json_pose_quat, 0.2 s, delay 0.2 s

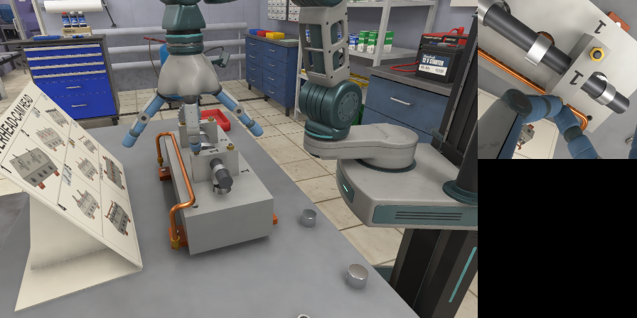R 512 238 185, 0 0 -100, -22 97 0, 0, tips 0 -7 157, 119 0 142, 0 7 157, -119 0 142. Base. Camera 386 738 413, 8 -88 -47, -100 -8 -3
{"arm": {"position": [0.512, 0.238, 0.185], "rotation": [0.000, -0.113, 0.994, 0.001], "gripper": 0.000, "thumb": [0.000, -0.007, 0.157], "index": [0.119, 0.000, 0.142], "middle": [0.000, 0.007, 0.157], "ring": [-0.119, 0.000, 0.142]}, "base": [0.000, 0.000, 0.000]}

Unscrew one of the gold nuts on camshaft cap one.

{"arm": {"position": [0.512, 0.239, 0.186], "rotation": [0.000, -0.564, 0.826, 0.001], "thumb": [0.000, 0.004, 0.151], "index": [0.114, 0.000, 0.146], "middle": [0.000, -0.011, 0.146], "ring": [-0.114, 0.000, 0.146]}}
